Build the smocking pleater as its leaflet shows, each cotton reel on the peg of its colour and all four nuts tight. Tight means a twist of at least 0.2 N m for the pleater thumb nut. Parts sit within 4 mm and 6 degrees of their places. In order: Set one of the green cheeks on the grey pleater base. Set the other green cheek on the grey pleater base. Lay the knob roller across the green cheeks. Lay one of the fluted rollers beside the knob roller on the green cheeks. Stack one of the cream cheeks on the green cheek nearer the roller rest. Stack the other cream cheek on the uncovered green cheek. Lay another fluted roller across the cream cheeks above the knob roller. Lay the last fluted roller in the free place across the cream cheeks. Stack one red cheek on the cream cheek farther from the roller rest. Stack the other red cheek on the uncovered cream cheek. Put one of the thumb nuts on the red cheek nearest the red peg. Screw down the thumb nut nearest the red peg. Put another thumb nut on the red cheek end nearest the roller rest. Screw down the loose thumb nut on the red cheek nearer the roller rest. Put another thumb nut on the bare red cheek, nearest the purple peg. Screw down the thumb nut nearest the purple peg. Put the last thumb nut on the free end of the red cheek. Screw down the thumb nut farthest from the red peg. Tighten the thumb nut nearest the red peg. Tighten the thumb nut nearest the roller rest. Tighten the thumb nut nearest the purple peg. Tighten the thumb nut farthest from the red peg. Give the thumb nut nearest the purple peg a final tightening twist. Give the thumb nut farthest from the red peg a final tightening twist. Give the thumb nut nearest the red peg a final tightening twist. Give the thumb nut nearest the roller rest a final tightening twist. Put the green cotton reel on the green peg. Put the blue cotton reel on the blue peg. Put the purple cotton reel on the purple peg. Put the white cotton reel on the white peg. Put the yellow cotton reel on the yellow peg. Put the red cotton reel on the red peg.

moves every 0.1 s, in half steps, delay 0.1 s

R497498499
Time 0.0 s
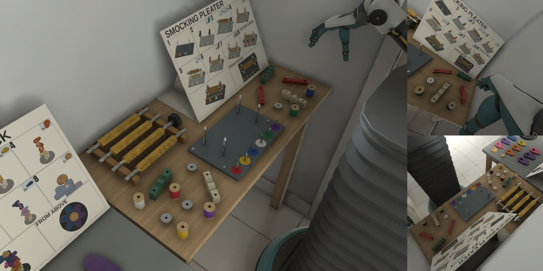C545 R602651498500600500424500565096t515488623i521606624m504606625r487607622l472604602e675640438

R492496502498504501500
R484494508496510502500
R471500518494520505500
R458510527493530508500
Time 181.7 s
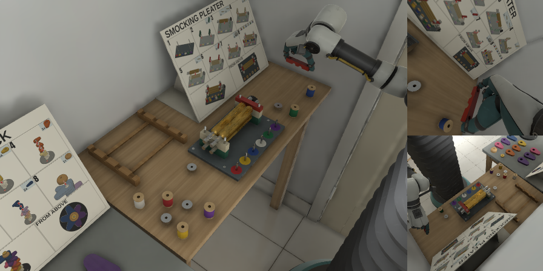C545 R582665503531594517433509574059t515497625i515597626m506545562r490542556l478542551e643634427

R500492496
hold
hold
hold
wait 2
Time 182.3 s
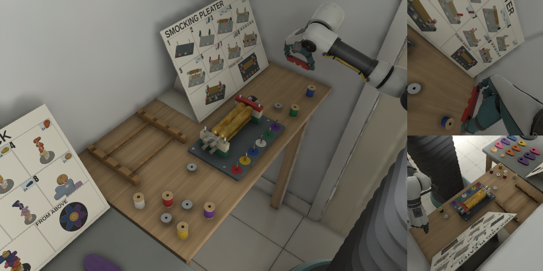C545 R582664502532593515437510577059t515497625i515597626m506545562r490542556l478542551e641634426

R502498496
hold
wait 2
B500500503
B500501513
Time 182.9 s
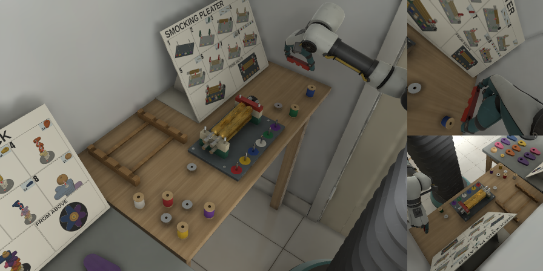C545 R582664502532593515437510577059t515497625i515597626m506545562r490542556l478542551e641634426

B501502528
B501504543
B501505555
Rt499520501i501479502r500501499 B501505564
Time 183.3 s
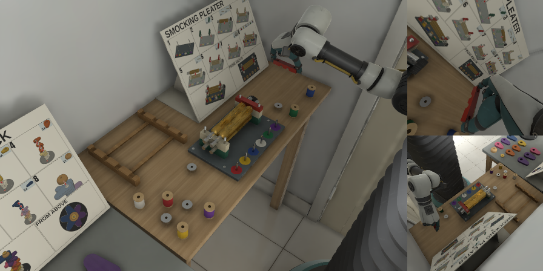C545 R567664495531594517430510571059t515497625i515597626m506545562r490542556l478542551e635634426

B501505570
B501506573
B501506574
B502506571
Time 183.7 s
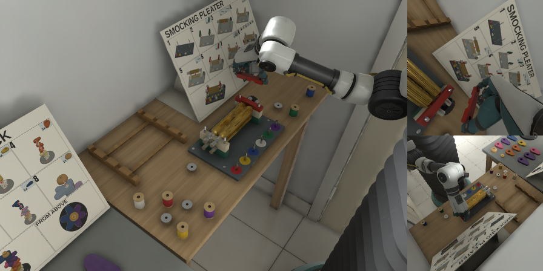C545 R536664475527593524417510554059t514496624i515597626m506545562r490543556l478542551e618634422

B502505564
B501505556
Rt501521501 B500504544
B500502530
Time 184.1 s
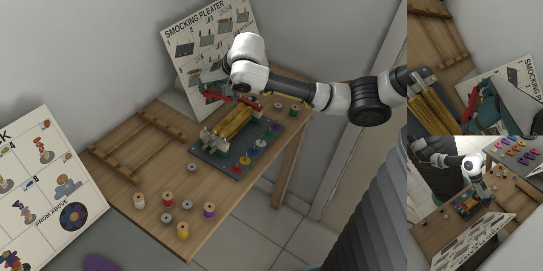C545 R513664453522593528408510538059t514496624i515597626m506545562r490543556l478542551e602634415

B501501516
R503496500498500501500
hold
R500496497
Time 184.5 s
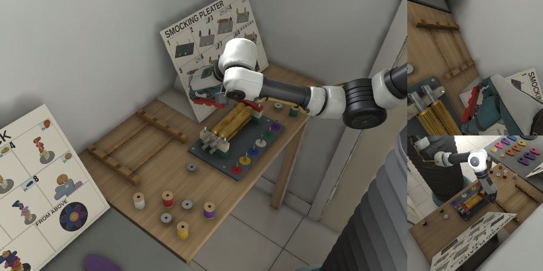C545 R509664448521594529407510534059t514497624i515597626m506545562r490543556l478542551e598634412

Rt502520502
hold
hold
hold
R507494475502508503500
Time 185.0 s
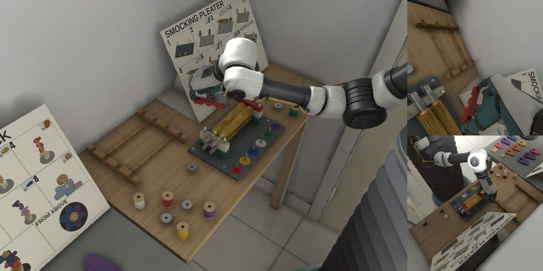C545 R509664448520594528407510534060t515496624i515596626m506545562r490543556l478542551e598634413

R512494452502518506500
R518498420504528509500
R520500406507534510500
R520508413506532508500
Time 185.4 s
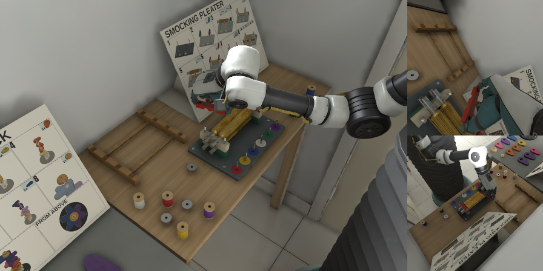C545 R510664440520594528410506544060t515496624i515596626m506545562r490543556l478542551e599637404

R514514435505524506500
R510518466502514503500
R505516486
R502508496
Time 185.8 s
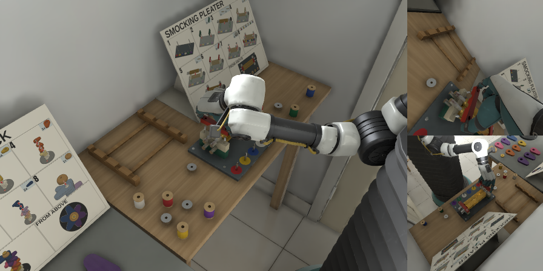C545 R513667426520594527419500559060t515496624i515596626m506545562r490543556l478542551e600639389

hold
hold
R502496499
hold
hold
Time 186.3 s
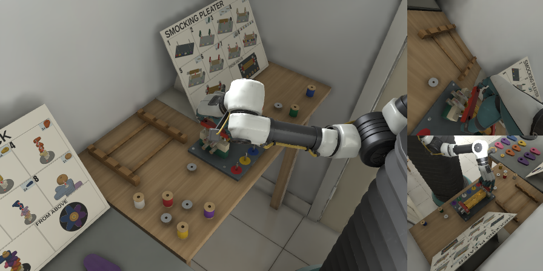C545 R513668426520594527419500559060t515496624i515596626m506545562r490543556l478542551e601639389

hold
hold
R500496500
hold
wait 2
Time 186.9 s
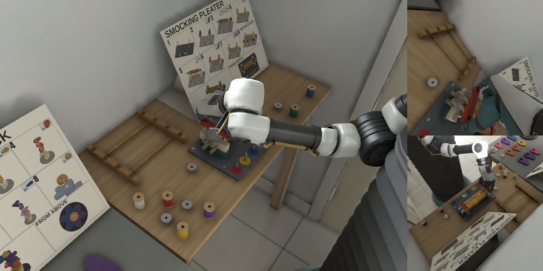C545 R513668426520594527419500559060t515496624i515596626m506545562r490543556l478542551e600639389

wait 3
R502498496502500499500
R500502497503502498500
R500506497
R500508497
R500508497
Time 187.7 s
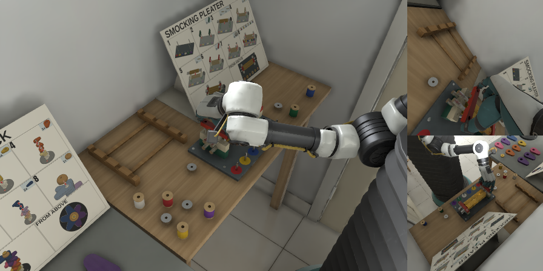C545 R513670426522593528420501560060t515496624i515596626m506545562r490543556l478542551e600639388

R502508499
R502508499
R502508499
R502508499
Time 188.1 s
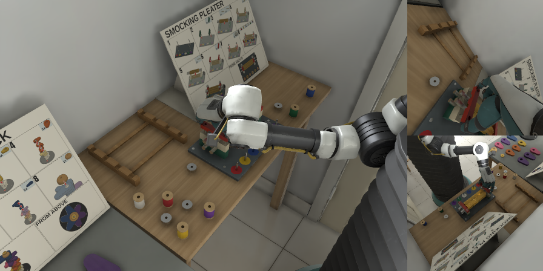C545 R513672426522593528420501560060t515496624i515596626m506545562r490543556l478542551e600639388

R500508497
R500508497
R500506497
R502508499
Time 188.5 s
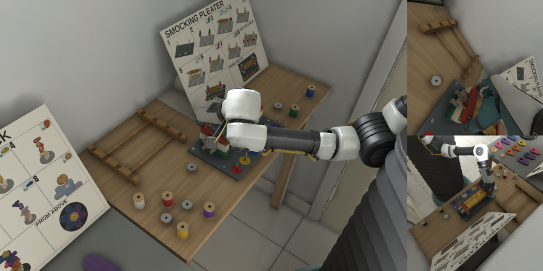C545 R513674426522593528420501560060t514496624i515596626m506545562r490543556l478542551e601639388

R503508498
R503506498
hold
hold
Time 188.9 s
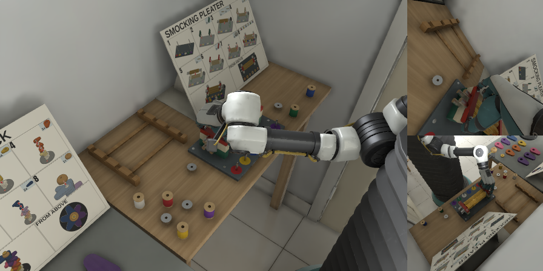C545 R513676426522593528420500560059t515496625i515596626m506545562r490543556l478542551e601639388

Rt501515501i501485502
Rt500505501i500495501
Rt500499500i500501500
Rt500497500i500503500
Rt500495499i500503499
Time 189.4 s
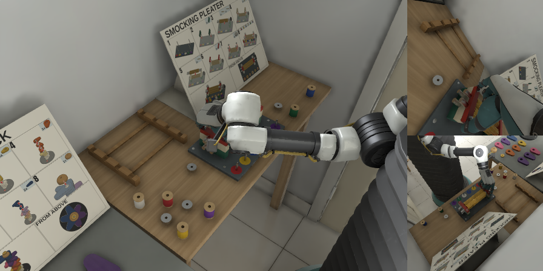C545 R513676426522593528420501560062t514495624i515599625m506545562r490543556l478542551e601639388

Rt500496500
Ri500501500
hold
hold
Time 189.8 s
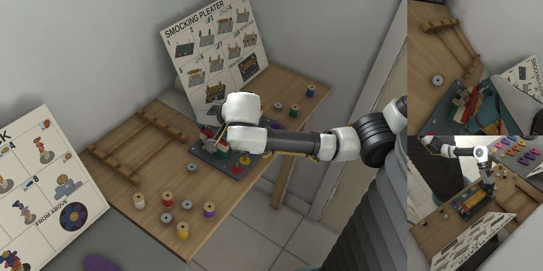C545 R513676426522593528420500560068t514490624i515601625m506545562r490543556l478542551e601639388

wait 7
Ri501501500
hold
hold
hold
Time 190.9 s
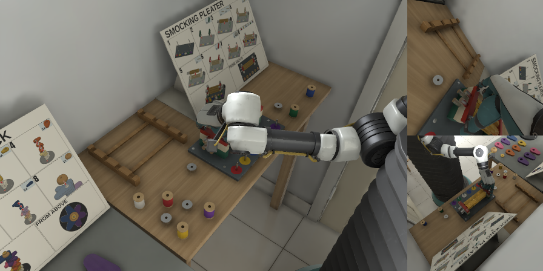C545 R513676426522593528420501560068t514491624i515602625m506545562r490543556l478542551e601639388

Ri499499500
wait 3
Rm500499503r500499502l500499501
Rt501499500i501501500m500499506r500497503l500500503
Ri501502500r500498506l500499503
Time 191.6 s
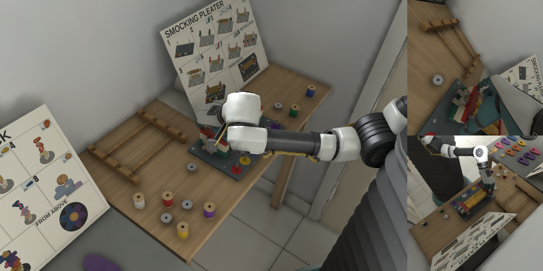C545 R513676426522593528420501560068t514491624i515601625m506545563r490543556l478542551e601639388

Ri500502500m500500506r500499504l501498506
Rm500500506
Rm500499505r500500502l500500503
Rr500500502l500500502
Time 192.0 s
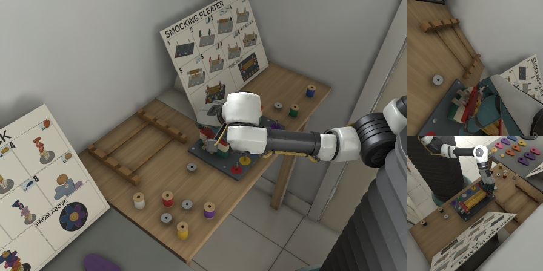C545 R513676426522593528420501560069t515490624i515603624m506544571r490540561l479539557e601639388

Rr500500502
Rr500500502
Rr500500502
Rr500500502
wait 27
R500494497
R500478497
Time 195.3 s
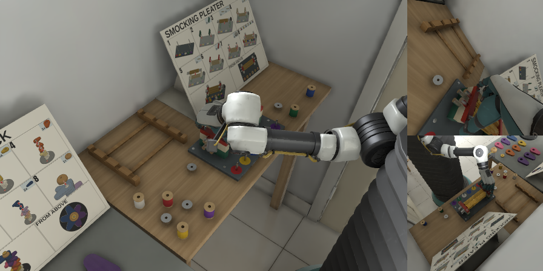C545 R513676426522593528420501560069t515490624i515604624m506543574r490540566l479539559e601639388

R499462496500498500500
R494458485497490500500
R486466471492480499500t500508501i500492501
R477484455485468496500t500514501i500484501
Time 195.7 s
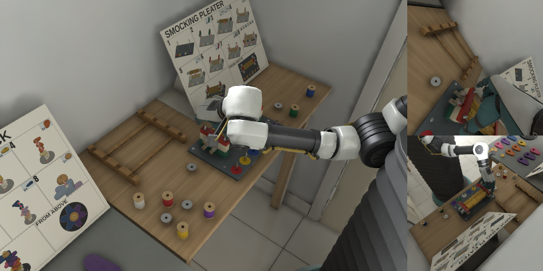C545 R513671425521594528418501558069t515490624i515604624m506543574r490540566l479539559e600639388

R469500444482458493500t500513500i500485500
R467514438481454491500t500510500i500488500
R467520435481454491500t500510499i500487500
R467520435482456493500t500513500i500487500
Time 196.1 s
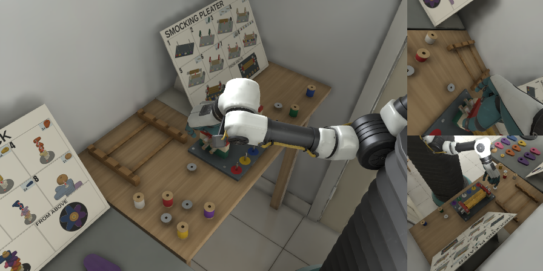C545 R507671415519596523407510534045t515505625i515586625m506543574r490540566l479539559e597638386

R465518432484454495500t500512500i500495500
R465516429485454496500t500504500i500499500
R465512426487454499500t500502500i500495500
R466506423485452503500t500502500i500497500
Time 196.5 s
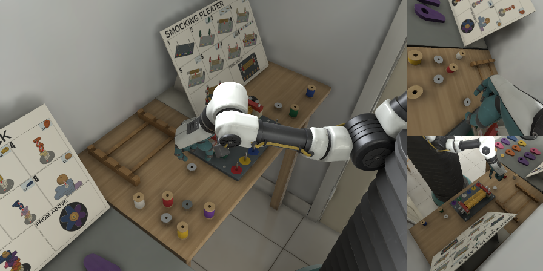C545 R499675401517597518401517502027t515517624i515576625m506543574r490540566l479539559e593635383

R466504423485454506500t500501500
R468500422484454509500t501510499i501491499m500500499r500500499l500500499
R469498424484454509500t500501500i500499500m500500501r500500501l500500501
R468496427483456510500t500507499i500495499m500501500r500500499l501500500
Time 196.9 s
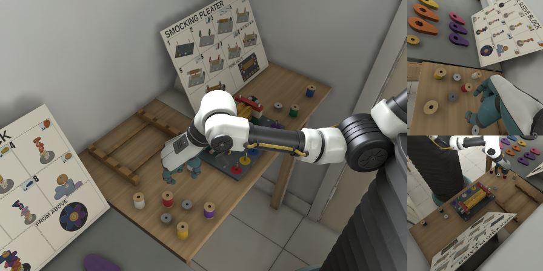C545 R492677386509599512406512469022t515520624i515572625m506543573r490540566l479539559e588633380

R471500430483458507500t499497500i499505500m500501501r500500501l500500501
R477502442485466506500
R484504457489476506500i500504501
R491506474492486503500
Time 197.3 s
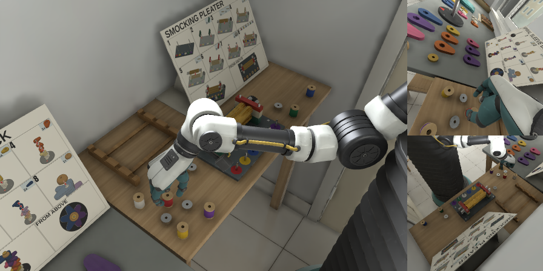C545 R486678372502600503418503443021t515522624i515572625m506544574r490540566l478539560e582629379

R496508488
R499504496498498501500
R502500499
hold
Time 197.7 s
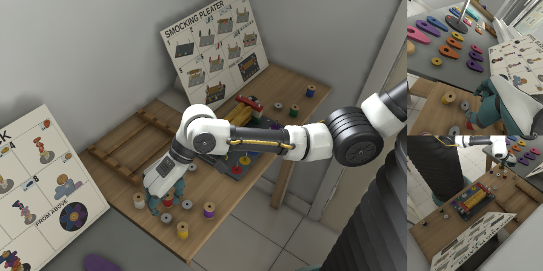C545 R484680369500600500422500438024t515520624i515574626m506544574r490540566l478539560e580627379

hold
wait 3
R502512499
R500528500
R500544500
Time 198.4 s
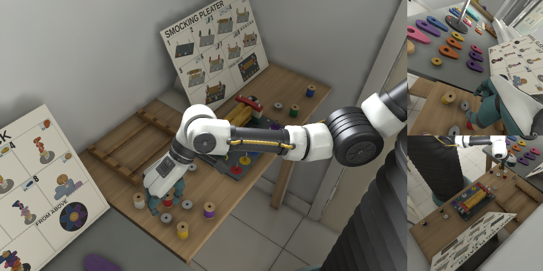C545 R484680369500600500422500438024t515520624i515574626m506544574r490540566l478539560e580627379

R500548500
R503542500
R503526500
R502510499
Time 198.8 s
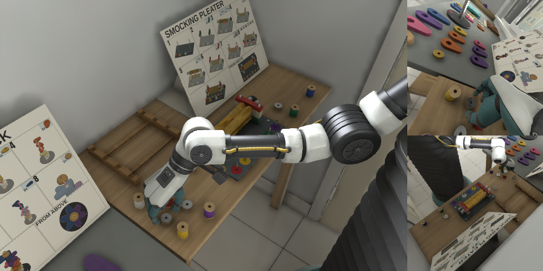C545 R484690369500600500422500438024t515520624i515574626m506544574r490540566l478539560e579627380

hold
hold
Rt500505501i500494500
hold
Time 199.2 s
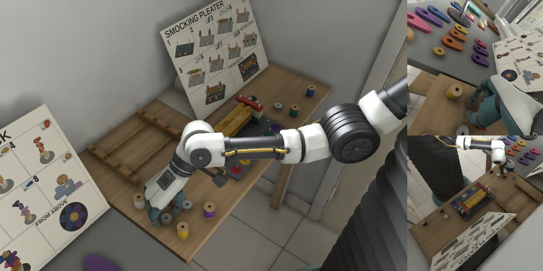C545 R484692369500600500422500438023t515520624i515574626m506544574r490540566l478539560e578626380

Rt500505500i500494500
Rt500506500i500494500
Rt500506500i500494500
Rt500505500i500493500
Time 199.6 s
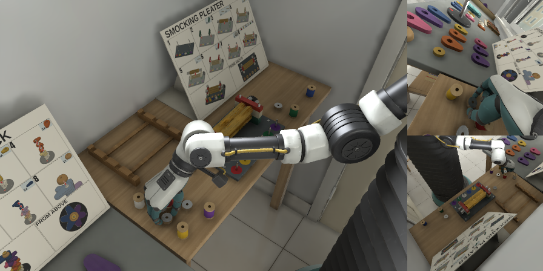C545 R484692369500600500422500438013t515527625i515566626m506544574r490540566l478539560e578626380

Rt500504498i500494498
Rt501511496i502488496m500500498r500500497l501500498
Rt502518494i503483494m500500497
Rt502519494r500500497l501500497
